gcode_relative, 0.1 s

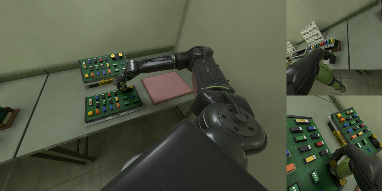R 522 -194 52, -2 0 -100, 96 27 -2, 15, tips 12 31 124, 26 60 125, 5 63 125, -10 42 57, -22 42 52. L 437 380 262, -1 -1 -100, -98 -20 1, 96, tips 15 12 123, 21 -106 124, 4 -106 125, -13 -107 122, -28 -104 102. Base. Head -36 51. Camera 83 -44 523, 51 -38 -77, -59 -80 0

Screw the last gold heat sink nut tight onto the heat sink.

T1 G91 G1 X0.0 Y0.0 Z0.0 A0.0 B0.0 C-9.5 S0.5
